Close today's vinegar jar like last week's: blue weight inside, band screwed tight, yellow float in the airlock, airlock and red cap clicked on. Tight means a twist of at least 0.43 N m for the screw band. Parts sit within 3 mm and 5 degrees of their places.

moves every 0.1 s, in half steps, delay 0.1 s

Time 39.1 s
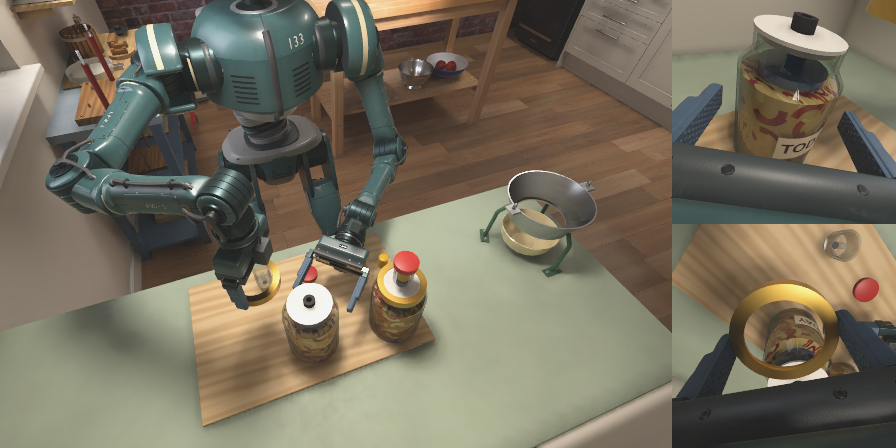C549 R465636337500600500516500599093e398597363 L491662341460518410409500540110e538661461

R563480484498464499500e565478495
R565492485498464499500e568486499
R565502485498464499500e568486502
R559518487500464500500e562500508
R551532488500464500500e554510509
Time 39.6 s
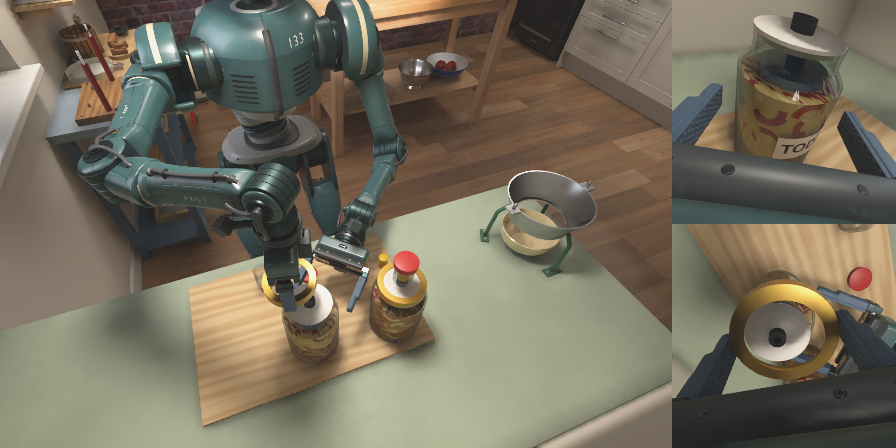C549 R483633333500600500481500598093e417593363 L491662341460518410409500540110e538661461

R532540492498464499500e530512505
R509540497498468499500
R500524500501480498500
R500508500
hold
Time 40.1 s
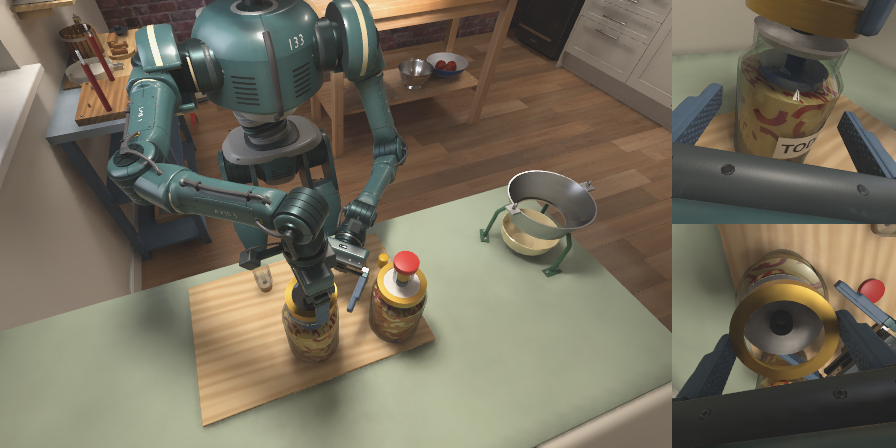C549 R488642332500600500456500590093e420596364 L491662341460518410409500540110e538661461

hold
R498504499497500508500 L494500494
R499506497493500514500 L491502489
R499508497491500518500 L490502486
R497508498492500516500 L492502487
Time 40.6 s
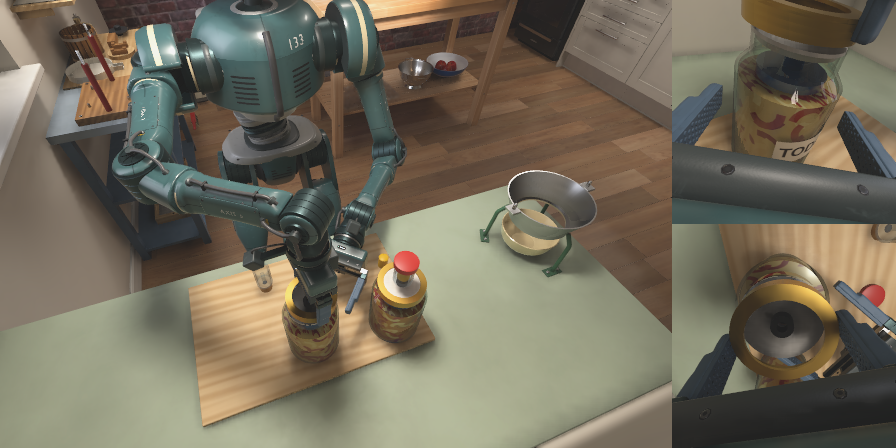C549 R488643332493600496456500590093e425595365 L490662339460518410409500540110e536661459

R492506497496500509500 L492502487
R491504496 L493502488
R494504498501500496500 L495500489
R498504499504500491500 L497502491
R500504500506500487500 L497502491
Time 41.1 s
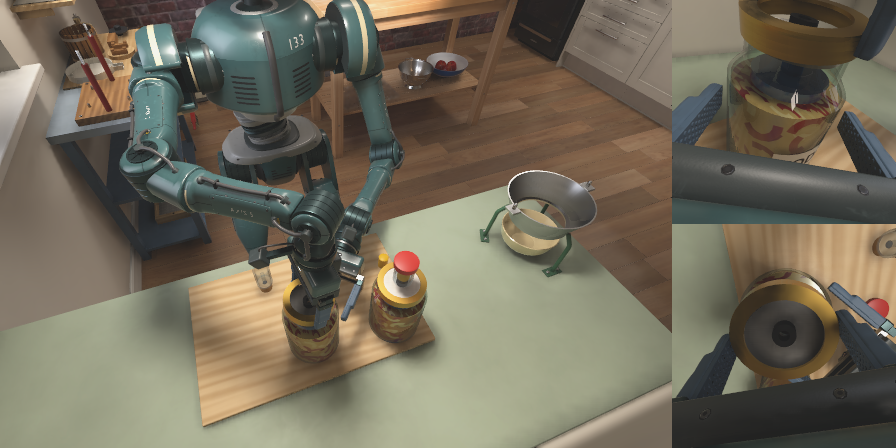C549 R487644331489599494456501590093e423596365 L488662336460517410409500540110e535661456

R500506500506500487500 L497502493
R500510500505500489500 L498500496
R502510501506500492500 L498500496
R500506500503500495500
hold
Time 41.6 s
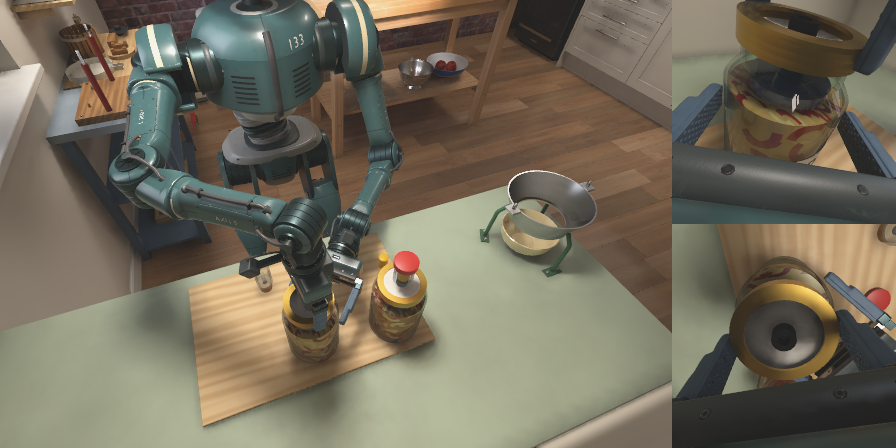C549 R487646331500600499456501590093e419599364 L487662334460517410409500540110e534661455

hold
L500500500500500500460
L500500500500500500460
L498502499500500500460
L498502499500500500490
